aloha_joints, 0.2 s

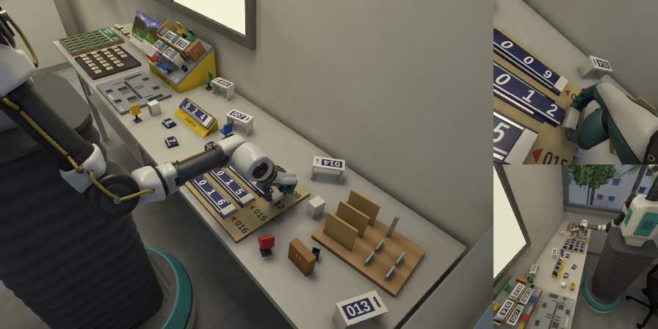R joints 10 17 78 18 -51 -3, 495 -355 46, 0 0 -100, 100 -3 0, 35, tips 14 22 124, 23 72 125, 7 73 125, -10 43 56, -22 42 51. Torso joints 458. Base. Camera 27 -802 754, 46 57 -68, 77 -64 -1
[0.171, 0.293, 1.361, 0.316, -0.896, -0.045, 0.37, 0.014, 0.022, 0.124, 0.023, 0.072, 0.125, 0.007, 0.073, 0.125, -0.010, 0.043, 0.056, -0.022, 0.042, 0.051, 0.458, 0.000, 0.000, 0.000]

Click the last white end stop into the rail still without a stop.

[0.168, 0.293, 1.364, 0.314, -0.896, -0.043, 0.22, 0.018, 0.061, 0.109, 0.021, 0.051, 0.119, 0.005, 0.052, 0.117, -0.010, 0.043, 0.056, -0.021, 0.041, 0.051, 0.458, 0.000, 0.000, 0.000]
